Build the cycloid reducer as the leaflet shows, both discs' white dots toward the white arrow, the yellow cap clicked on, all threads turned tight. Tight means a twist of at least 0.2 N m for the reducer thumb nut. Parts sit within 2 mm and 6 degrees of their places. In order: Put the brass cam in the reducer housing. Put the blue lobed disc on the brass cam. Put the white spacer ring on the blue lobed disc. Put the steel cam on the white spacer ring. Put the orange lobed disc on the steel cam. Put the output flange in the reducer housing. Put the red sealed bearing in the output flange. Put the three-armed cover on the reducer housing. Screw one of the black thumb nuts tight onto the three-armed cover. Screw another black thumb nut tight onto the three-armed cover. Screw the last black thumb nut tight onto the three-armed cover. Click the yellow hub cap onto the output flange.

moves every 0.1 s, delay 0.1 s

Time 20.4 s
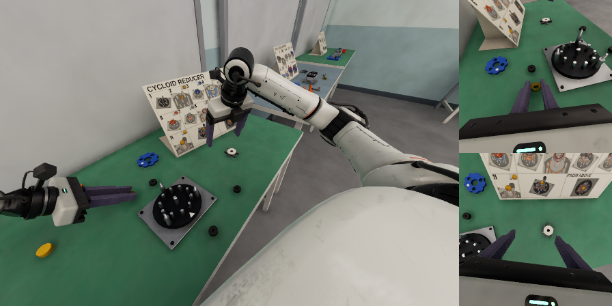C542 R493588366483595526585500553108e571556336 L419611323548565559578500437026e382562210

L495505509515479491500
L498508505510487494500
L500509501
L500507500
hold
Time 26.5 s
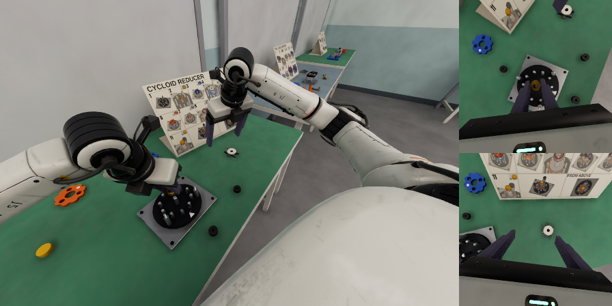C542 R493588366483595526585500553108e571556336 L458597316503593536600501491027e399551245

L500508500
L500504500
L500502500
hold
hold
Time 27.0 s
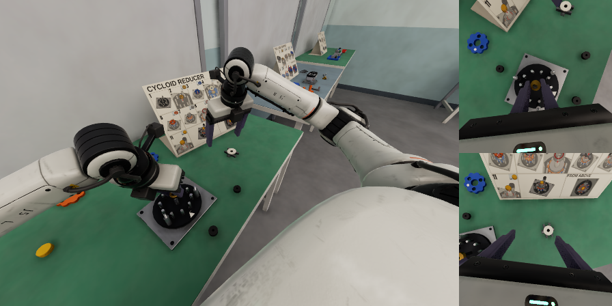C542 R493588366483595526585500553108e571556336 L458600316503593536600501490027e399553245

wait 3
L500502500
L500504500
L499505500
L499505500
L500505500
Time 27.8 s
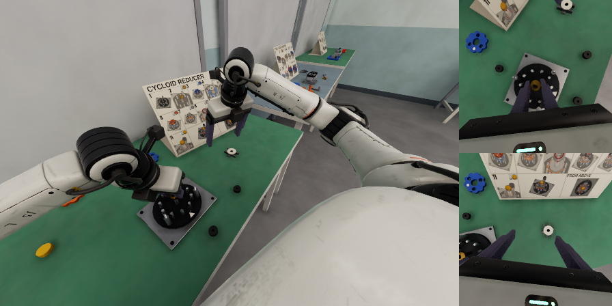C542 R493588366483595526585500553108e571556336 L458602316503593536600501490027e399554245

L501505500
L500506500
L500506500
L500505500
L500505500
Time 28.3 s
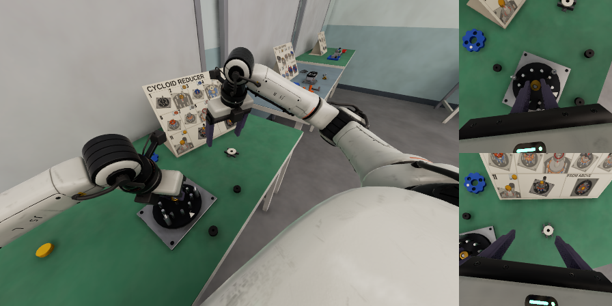C542 R493588366483595526585500553108e571556336 L458605316503593536600500490027e399556244

L500506500
L500505500
L500505500
L500505500
L500505500
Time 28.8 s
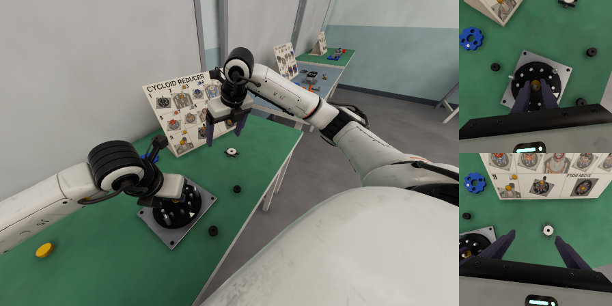C542 R493588366483595526585500553108e571556336 L458608316503593536600501490027e399557244

L500505500
L500506501
L500505501
hold
L500501500500500500510
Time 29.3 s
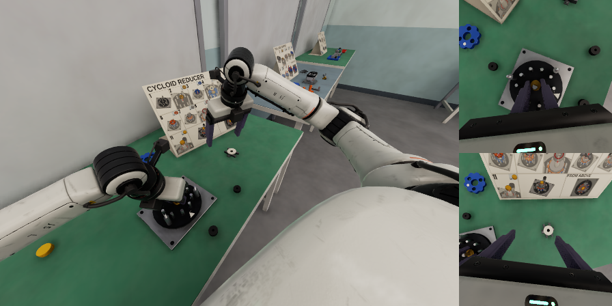C542 R493588366483595526585500553108e571556336 L458611316503593536600501490027e400559244

L500501500500500500508
hold
hold
hold
hold
hold
